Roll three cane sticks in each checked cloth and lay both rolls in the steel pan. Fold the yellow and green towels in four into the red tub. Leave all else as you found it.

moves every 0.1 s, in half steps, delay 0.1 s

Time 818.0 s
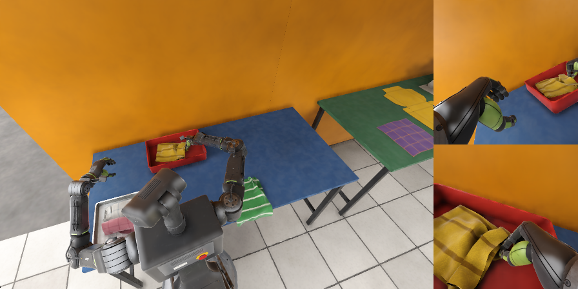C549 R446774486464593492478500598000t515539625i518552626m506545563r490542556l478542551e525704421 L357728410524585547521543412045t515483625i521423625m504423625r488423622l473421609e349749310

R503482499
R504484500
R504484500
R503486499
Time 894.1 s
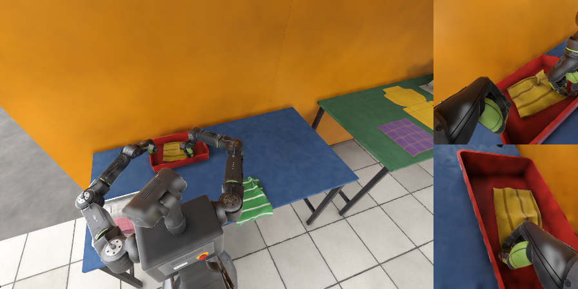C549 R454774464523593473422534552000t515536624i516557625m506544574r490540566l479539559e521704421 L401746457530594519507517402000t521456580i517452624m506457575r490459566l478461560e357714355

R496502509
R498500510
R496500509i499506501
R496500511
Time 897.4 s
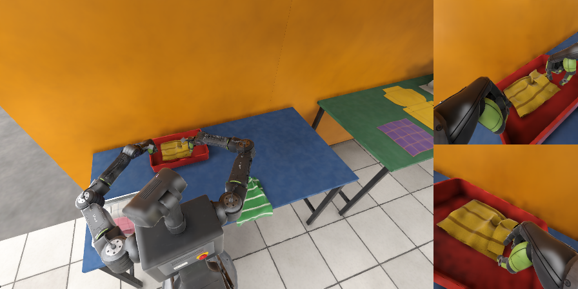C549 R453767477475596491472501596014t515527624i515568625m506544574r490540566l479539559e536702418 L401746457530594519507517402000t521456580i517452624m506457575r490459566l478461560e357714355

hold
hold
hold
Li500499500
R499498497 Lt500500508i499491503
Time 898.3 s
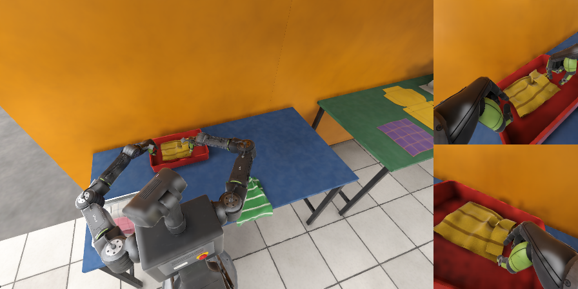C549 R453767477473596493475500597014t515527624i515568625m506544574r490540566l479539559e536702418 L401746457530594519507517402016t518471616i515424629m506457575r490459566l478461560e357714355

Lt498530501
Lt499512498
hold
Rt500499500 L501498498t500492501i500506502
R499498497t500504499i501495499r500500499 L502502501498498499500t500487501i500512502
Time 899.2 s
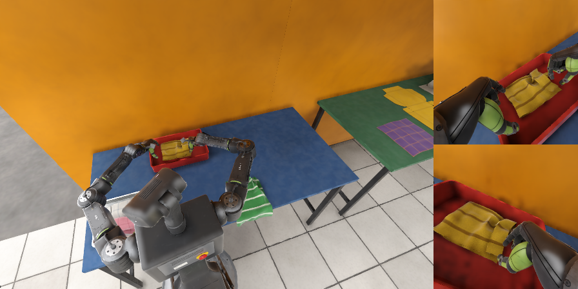C549 R453767477473596493475500597010t515529624i515565625m506544574r490540566l479539559e536703418 L402748458529594517510515402049t515496624i515408626m506457575r490459566l478461560e359714357

R496500499t500495501i499505501r500500501l500500501 L508516512493494502500t500488500i500511500
Rt499491502m500500502 L508516512493492502500t500490500i500513500
R497500497 L506516511495492502500t500491500i500512500
R497500497 L506516511495492502500t500492500i500512500
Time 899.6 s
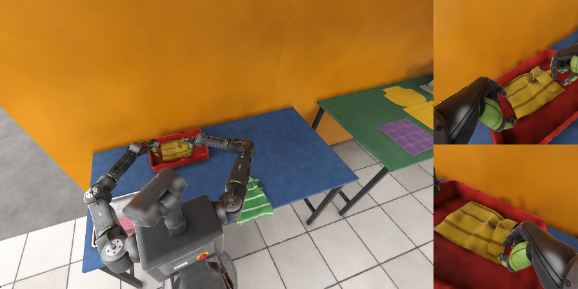C549 R452768477473596493474500597010t515529624i515564625m507544574r490540566l479539560e535703419 L404752462526596513515509402026t515481624i515424625m506457575r490459566l478461560e365714362

R497500497 L507518509493492502500t500492500i500505500
R497500497 L506518507493494502500t500497500i499505500
R497500497 L506520507495496502500i499501500
R497500497 L504522506497496501500t500495498i500509498m500500499r500500499l501500499
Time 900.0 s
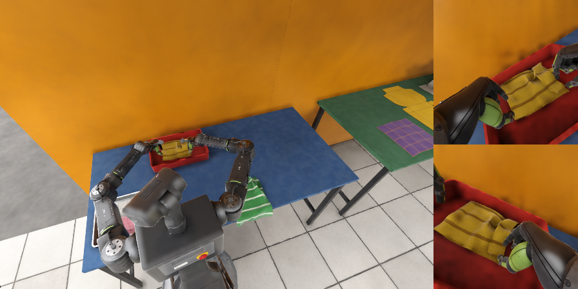C549 R452769477473596493474500597012t515528624i515565625m507544574r490540566l478539560e535703419 L405757464525596510520505402015t515474625i515431626m506457574r490459566l478461560e370714365

R499502497 L505522504497494501500t500499500i500501500m500499500r501500500l501500500
R499502497 L504520501t500492498i501508498m500499499r500500499l501499499
R497500497 L503520503498496499500t501487497i502512497m500500497r500500497l501500497
R497500497 L501520503496496499500t500499500i500502500m500500501r500501500l500499500
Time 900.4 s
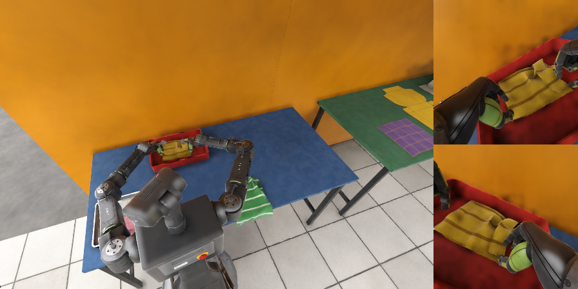C549 R451770477473596493474500597012t515528624i515565625m507544574r490540566l478539560e535704419 L406761466524597508523503403010t515471624i515435625m506456574r490459566l479461560e373716366

L504520501497496501500t500506502i499494502r500500501l500500501
R499500497 L503518499497496501500m500500502
R499500497 L501516498i499495501
L501512498
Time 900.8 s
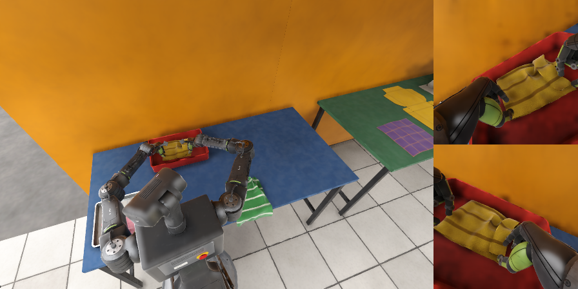C549 R451770477473596493474500597012t515528624i515565625m507544574r490540566l478539560e534704419 L407766467523597507526500403010t515471624i515436625m506456574r490460566l479461559e376718367

R499498497 L501506498500498500500
hold
L499498497
L499498497
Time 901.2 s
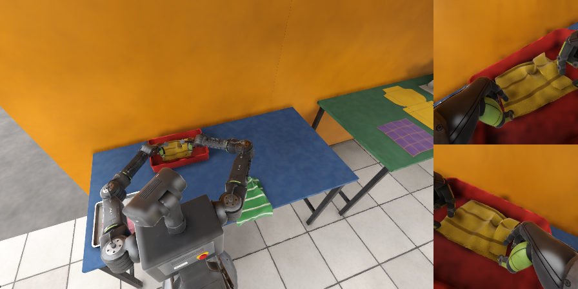C549 R451770477473596493474500597012t515528624i515565625m507544574r490540566l478539560e534704419 L407768467523597506527500404012t515472625i515435626m506457574r490460566l479461560e376719367

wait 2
R499500497 L499500497
R499502497500498500500 L499504497
R499504497 L499508497
R499506497e496498500 L499510497
R499508497 L499512497
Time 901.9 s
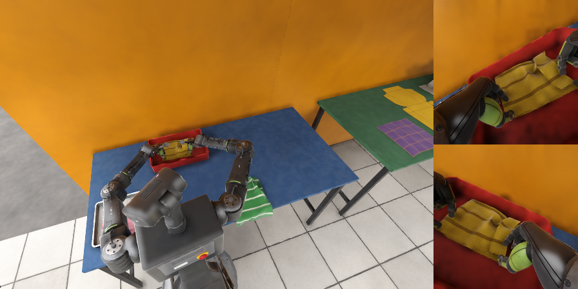C549 R451771477473596492473500596012t515528624i515565625m507544574r490540566l478539560e534705419 L407770467523597506527500404012t515472625i515435626m506457574r490460566l479461560e377719367

R498506499 L498512499
R499508497 L498512499
R499504497 L499506497500502500500
R499502497 L500506496
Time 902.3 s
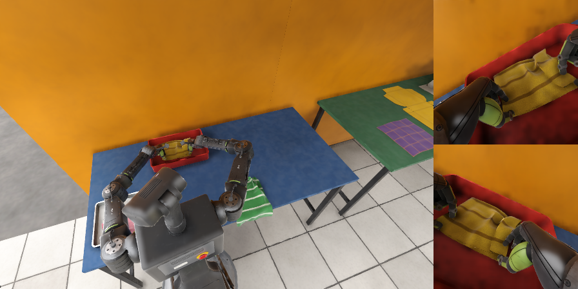C549 R451773477473596492473500596012t515528624i515565625m507544574r490540566l478539560e533705419 L407773467523597507527500404012t515472625i515435625m506457574r490460566l479461560e378720368

L499502497
R501498498 L499500497
Ri500501500
hold
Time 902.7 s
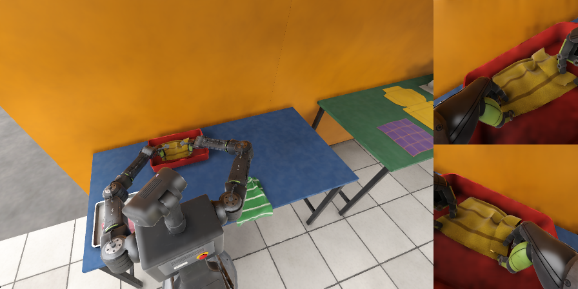C549 R451774477473596492473500596012t515528624i515565625m507544574r490540566l478539560e533705419 L407774467523597506526500403012t515472625i515435625m506457574r490460566l479461560e378721368

R499498497
Ri499501501
R499500497 L501502498
R497502497i499501501
R497504497 Li499499500
L501504496i499498500
R499504497i500502500
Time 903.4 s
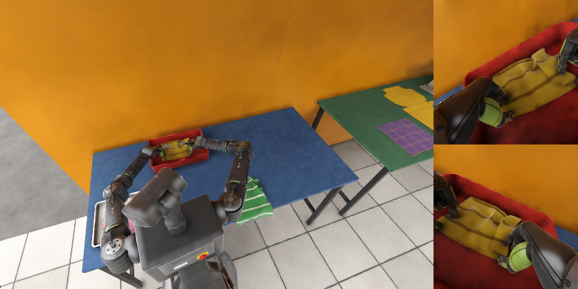C549 R451774477473596493473500596012t515528624i515565626m507544574r490540566l478539560e533705419 L407774467523597506526500404012t515472625i515435625m506457574r490460566l479461560e379721368

Lt500500499
hold
R499506497
Ri499503500 L501504498
Lt500498500i500502500
Lt500493499i501506499m500500498r500500498l500500498
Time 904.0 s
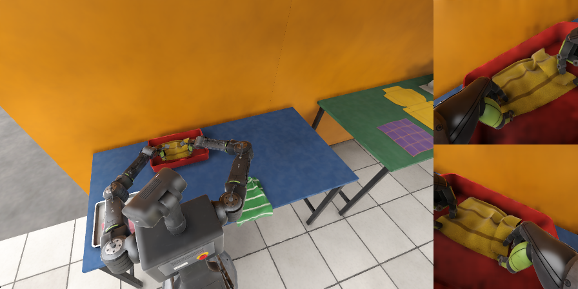C549 R451774477473596493473500596012t515528624i515565625m507544574r490540566l478539560e533706419 L407774467523597507526500404012t515472624i515435625m506457574r490460566l479461560e379721368

Ri499504501 Lt501488497i502510497m500500497r500500497
L500506496m500500497l501500497
L500504496t500496499i500504499m500500497r500500497l501499497
R500504496 Lt499502501i499499501m500500497r500500497
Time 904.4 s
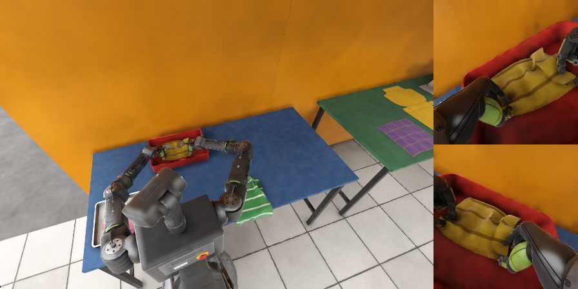C549 R451774477473596493473500596012t515528624i515565625m507544574r490540566l478539560e533706419 L407774467523597506526500404000t516463622i517443623m506457571r490460563l479461557e379721368

Lt499504502i499497502m500500497l500500498
Rt500505500i500498501 Lt500501501i500499501m500500497r500499498l500500498
Ri500496500 Lt501492498i501507498
Ri501495500 L499504497t502481494i503516494m500499498r500499498l500499499
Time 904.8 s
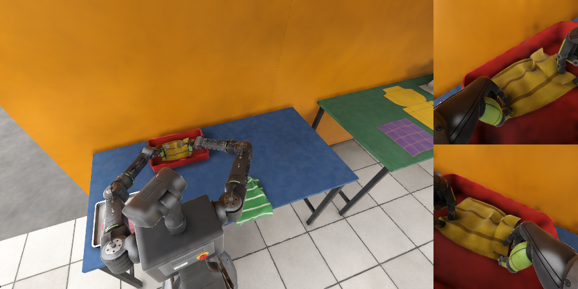C549 R451774477473596493473499596008t515531624i515564626m507544574r490540566l478539560e533706419 L407774467523597506526500404000t516465623i516443624m506456567r490459560l479460554e379721368

Rt500504500i501494500 Lt502479492i503519492m500499498r500499498l500499498
Rt500504500i501495500 L501504496m500500497r500499498
Rt500504500i500495500 Lt502481492i503518492m500500497r500499498l500499498
Rt500505500i500494500 Lr499499498
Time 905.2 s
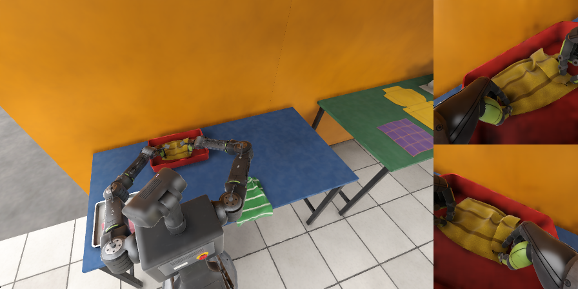C549 R451774477473596493473500596002t515534624i516559626m507544574r490540566l478539560e533706419 L407774467523597506526500404000t516461623i517445623m506456564r490458558l478459552e379721368

Rt500505500i500494500 Lt502481492m500499498
R500506496t500505500i501493499 Li501518492l500500499
Rt500506499i501492498 Lt502481492
Rt500506500i501493498
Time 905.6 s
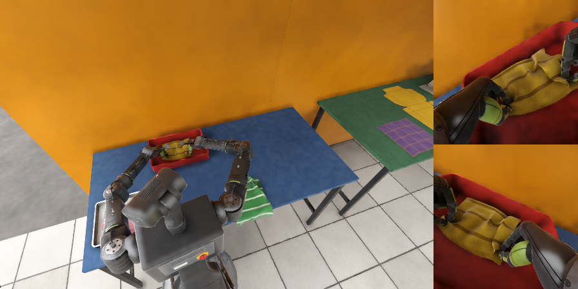C549 R450774477473596493473500596000t515538625i516553626m507544574r490540566l478539560e533706419 L407774467523597506526500404000t514461622i517446623m506455563r489457556l478458551e379721368

Rt501506500 Lt504480492i504519492
Rt501507499i500501500
R500506496t501507499i500501500
Rt501511496i502491497m500500499r500500499l500500499 Lt504479492i504519491
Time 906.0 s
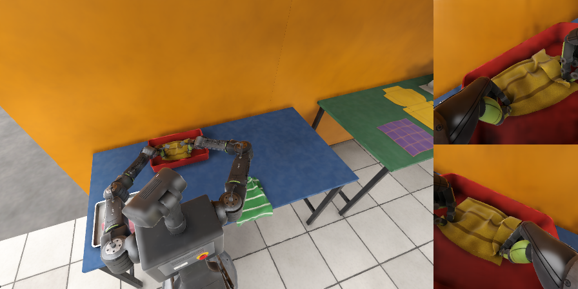C549 R450774477473596493473500596000t515542625i517552626m507544574r490540566l478539560e533706419 L408774468523597507526500403000t514461623i517446624m506455562r489457556l478459551e379721368

Rt502520491i503481492m500500497r500500497l501500497 L497506497
Rt503526487i505473487 Li504520491
Rm500500497r500500497 Lt504478491
Rm500500497r500500497l501501497
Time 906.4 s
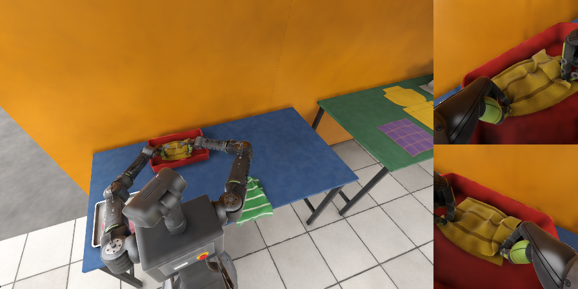C549 R451775477473596493473500596000t513543624i518551626m507544571r490540563l479539557e533706419 L408774468524597507526500403000t514461623i517446624m506455562r489457556l478459551e379721368

Rm500500497 L498506495
Rm500500497r500500497 Li504521490
Rm500500497r500500497l500500498 L497506497
Rm500500497l500500498
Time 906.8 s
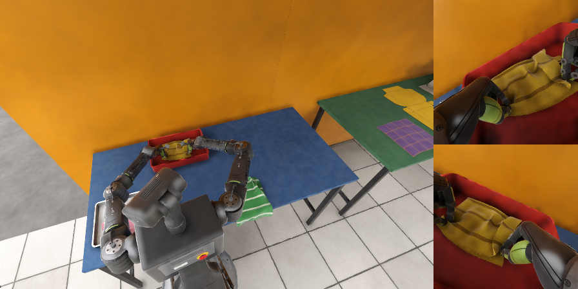C549 R450775477473596493473500596000t513543624i517551625m507544568r490540560l479540554e532706419 L407774467524597507526500404000t514461623i517446624m506455562r489457556l478459551e379721368

Rm500500497r500501497l500500498
Rm500500497l500501498
hold
Rm500501498r499501499
Rl500501499
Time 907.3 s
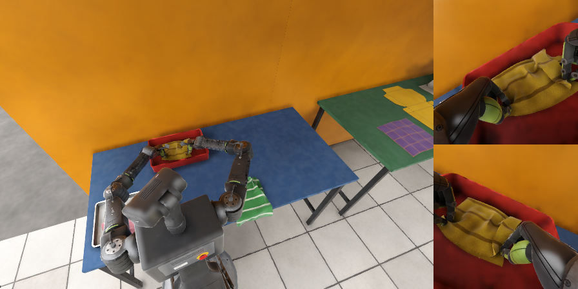C549 R450775477473596493473500596000t513543624i517551625m507544563r490541557l479541551e532706419 L407774467524597506526500404000t514461623i517447624m506455562r489457556l478459551e379721368

Rr499501499
Rr500502499
hold
L498504495
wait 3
R501504498 L499502497
R501498498 L499498497
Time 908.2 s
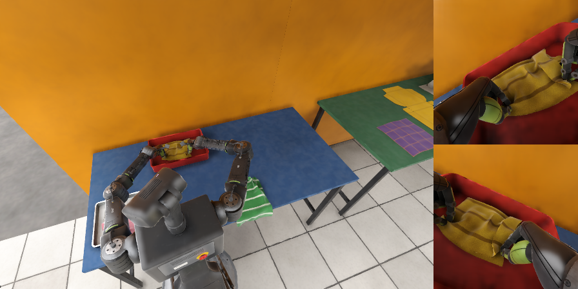C549 R450775477473596493473500596000t513543624i517551625m507545563r490543556l478542551e532706419 L407774467523597506526500404000t514461623i517447624m506455562r489457556l478459551e379721368

R501492498 L499490497
R499484497 L499484497
R498478499 L498480499
R497478501 L498478499t504477490
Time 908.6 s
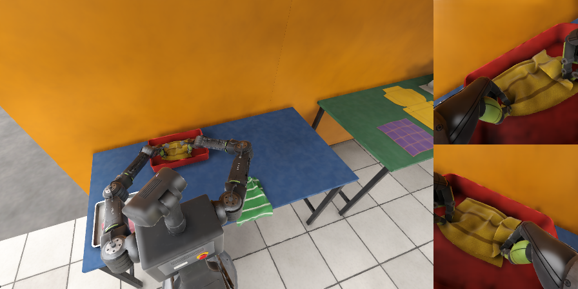C549 R450773477473596492473500596000t512544624i517551625m507545563r490543556l478542551e533705419 L407772468523597506526499404000t514461623i517447624m506455562r489457556l478459551e378720368

R497478501 L498478499
R497480501 L498480499
R499480504 L498482499
R499480504t505520491i503480490 L500482500
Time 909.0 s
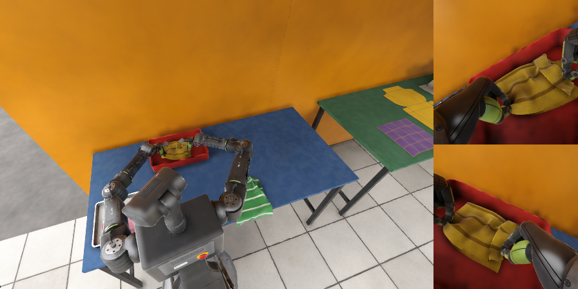C549 R450769478473596492473500596000t512544624i517551625m507545563r490543556l478542551e533703419 L407768468523597506526500404000t514461623i517447624m506455562r489457556l478459551e378719368

R496480505m500500501r500500501l500500501 L500480500
R496482505t505521491i503479490 L498480499
R496482505t505518493i502482492m500501498r500501498l500501499 L497482501
R495482507t503508497i500492497 L497482501
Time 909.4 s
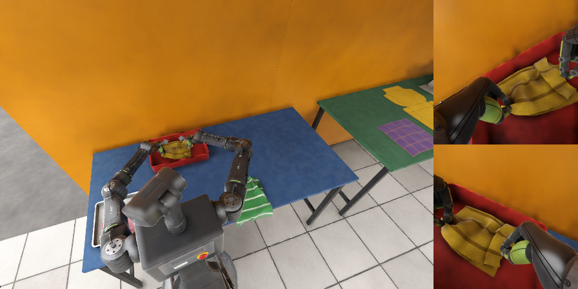C549 R450765480473596492473500596000t512544624i518551625m507545563r490543557l478542551e532702419 L407764469523597506526500403000t514461623i517447624m506455562r489457556l478459551e378716369

R495484507t502502499i500497499m500501498r500501498 L498482499
R496488505i501497499m500499503r500499502l501499502 L498484499
R497490503t502503498i501497499m500498505r500498504l501498503 L498488499
R497490501r500498504l501498504 L498492499
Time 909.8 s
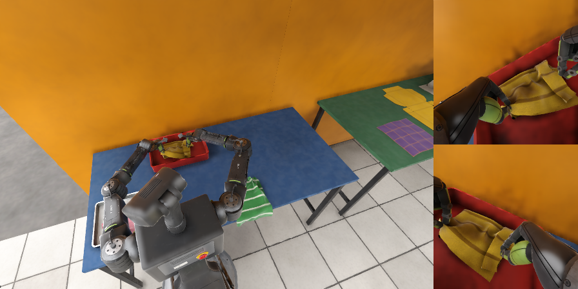C549 R449763482473596492473500596000t513541624i517552626m507546562r490544555l478543550e531701420 L407762469523597506526500403000t514461623i517447624m506455562r489457556l478459551e379715369

Rm500499503r500499503 L498494499
Ri500497499m500500502
Rr500500501l500500501
Rm500500501
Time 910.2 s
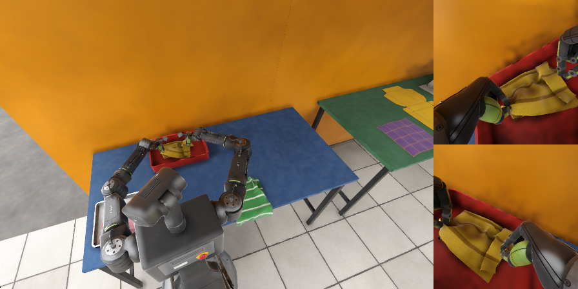C549 R449762482473596492473500596000t513541624i518552626m507544567r490542559l479540554e530701420 L406761470523597506526500403000t514461623i517447624m506455562r489457556l478459551e379715369

Ri501498499
R500498494503500499500t501500499i500501500m500500502r500499502l501499501
R502500490503502499500t501491500i500510501m500500504r500500502l500500502
R501500486503506499500t501484501i498517501m500500506r499501504l500500503 L500498496
R501502481503508499500t501484501i498516500r499501503l500500503
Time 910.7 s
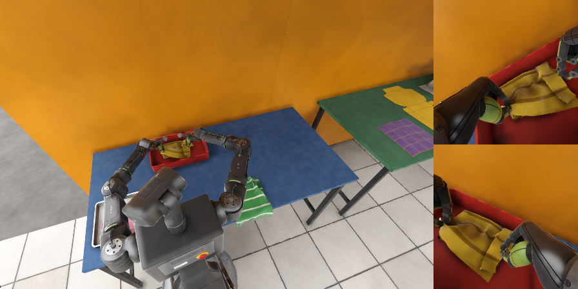C549 R449762481474596493474499596000t514539623i518554626m507544569r490541561l479540555e531701420 L406761470523597506526500403000t514461623i517447624m506455562r489457556l478459551e379715369

R499504480504508500500t500490500r500500502
R501506481505508498500i499503499r500499501
R501508481503510497500r500499501l500500501
R500508483503510499500t500500501e499500502
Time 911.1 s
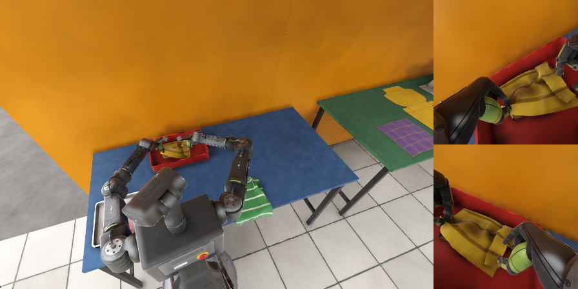C549 R449764478474597498480497598017t514525624i516569626m507544574r490542564l478540558e533701419 L406761470523597506526500403000t514461623i517447624m506455562r489457556l478459551e379715369

R500508483504508500500i499500500r500499501e495502502
R499508485504508500500r500499501l501499501e497502501
R501512487t500501500
R497512490t501501500r500500501
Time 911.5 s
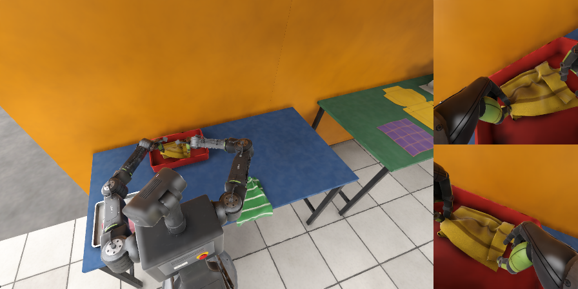C549 R450766475475597502486494599017t514524625i515569625m507544574r490540565l478540559e533701419 L406761470523597506526500403000t514461623i517447624m506455562r489457556l478459551e379715369

R498516493
R498516493
R500516496
R500514496
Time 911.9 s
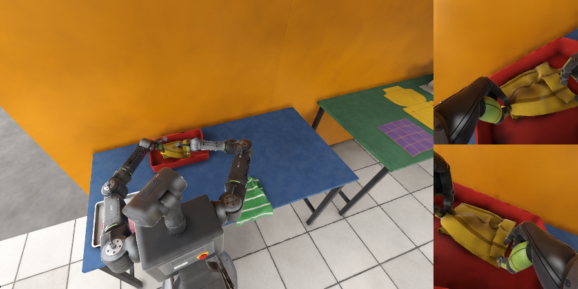C549 R449770474475597502487494599016t515525625i515569626m507544574r490540566l479539560e533703419 L406761470523597506526500403000t514461623i517447624m506455562r489457556l478459551e379715369

R499512497
R499510497501500498500
R499508497
R499506497i500499500
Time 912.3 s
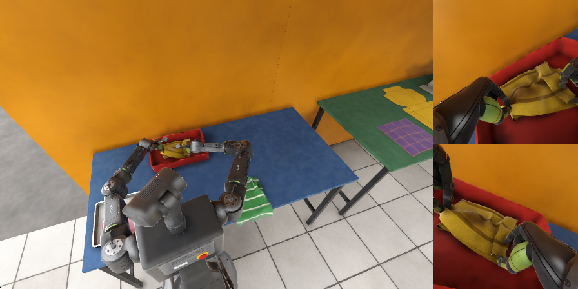C549 R449773474475597502487494599016t515525625i515569626m507544574r490540566l479539560e532705419 L407761470523597506526500403000t514461623i517447624m506455562r489457556l478459551e379715369

hold
hold
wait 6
R499500497
R499502497
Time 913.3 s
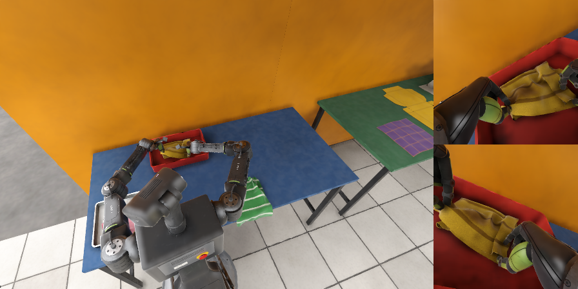C549 R449774474476597503487494599016t515525625i515568626m507544574r490540566l479539560e532706419 L406761470523597506526500403000t514461623i517447624m506455562r489457556l478459551e379715369

R499504497
R499506497
R499508497t500501500
hold
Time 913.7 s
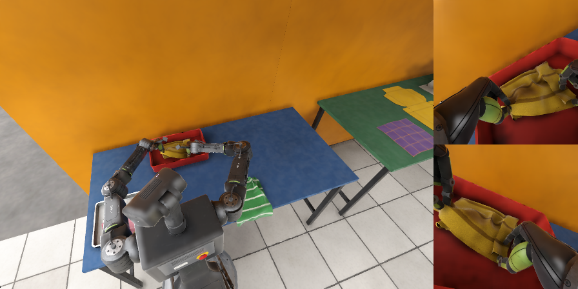C549 R449774474475597503487494599016t515525625i515568626m507544574r490540566l479539560e531706419 L407761470523597506526500403000t514461623i517447624m506455562r489457556l478459551e379715369

Ri500499500
R501506498
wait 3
Rt500501499
hold
hold
Ri499499499
Rt499501500
